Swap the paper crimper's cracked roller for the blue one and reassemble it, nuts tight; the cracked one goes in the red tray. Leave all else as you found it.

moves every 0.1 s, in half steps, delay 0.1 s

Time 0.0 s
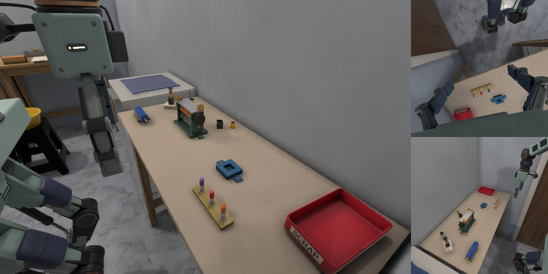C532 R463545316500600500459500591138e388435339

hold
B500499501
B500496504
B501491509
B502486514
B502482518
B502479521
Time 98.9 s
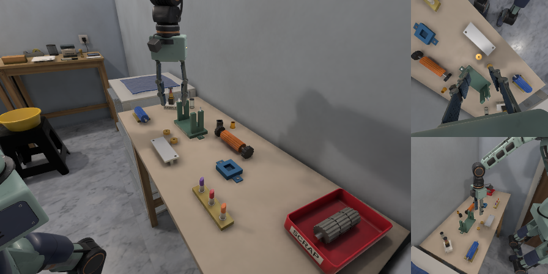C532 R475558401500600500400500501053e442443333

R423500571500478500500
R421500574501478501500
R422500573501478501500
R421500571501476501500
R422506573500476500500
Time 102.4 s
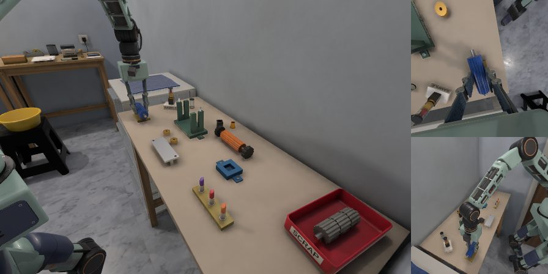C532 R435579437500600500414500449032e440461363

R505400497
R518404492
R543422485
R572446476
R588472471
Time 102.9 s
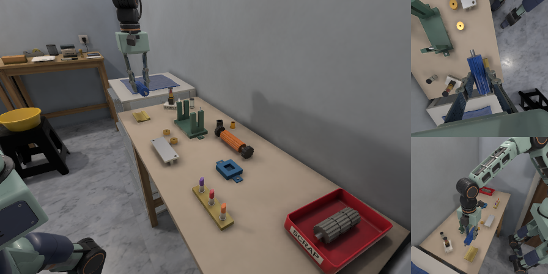C532 R444557434500600500414500449032e440452352

R595490469
R596500468499500499500e537506474
R597500466e538508475
R596500468
R593500468
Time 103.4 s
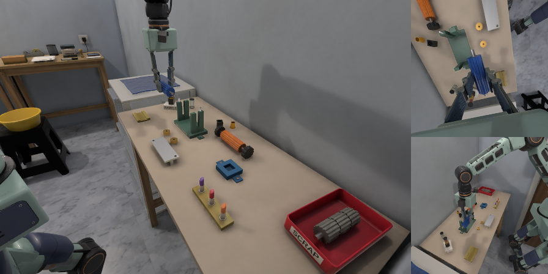C532 R468555426499600500414500448032e448453346

R593506468
R585512471
R554524481
R519534493
R503524500
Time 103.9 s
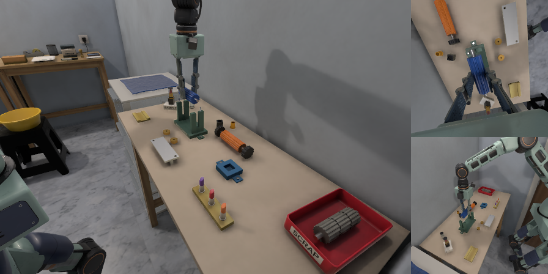C532 R488561418500600500414499448032e457458343

R499508501
hold
hold
R500516500
R500536500
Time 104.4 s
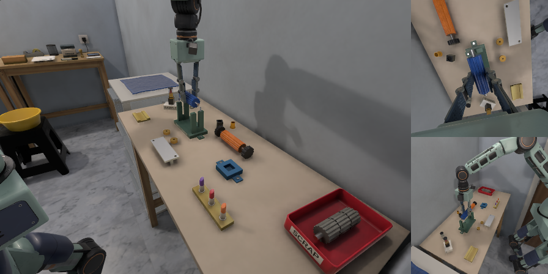C532 R488562419500600500414500448032e457458343

R500546500
R501544499
R500544500
R500544500
R499542501
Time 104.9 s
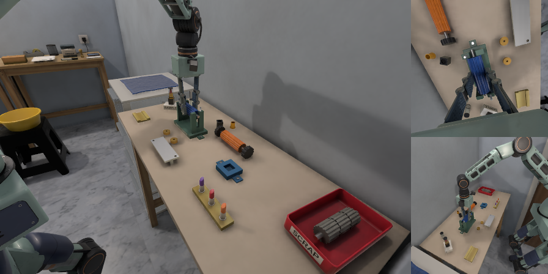C532 R488575419500600500414500448032e460462346

R500540500
R500532500
R500520500
R500508500
hold
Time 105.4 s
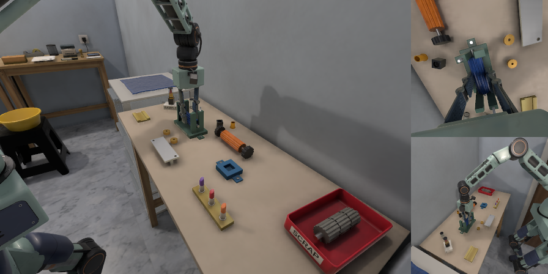C532 R488584419500600500414500448032e462466349

hold
R500502500500500500521
hold
hold
hold
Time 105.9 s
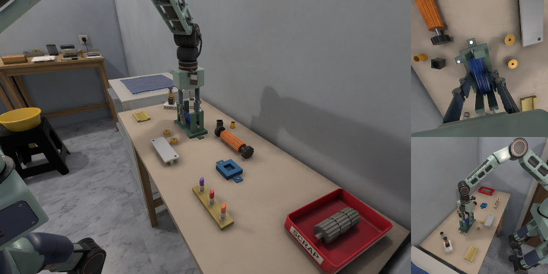C532 R488584419500600500414500448051e462467349

hold
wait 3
R500472500
R500442500
R500414497e486466474
R504402496e486464471
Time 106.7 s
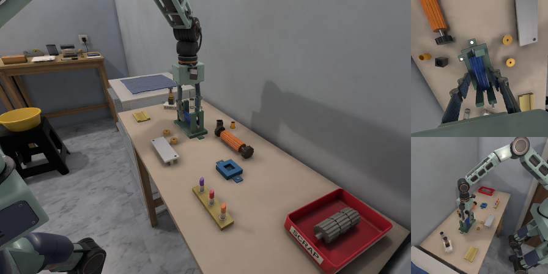C532 R488576419500600500414500448054e460462345

R522410482e490470469
R542430468
R565464451
R580490437
R588500431
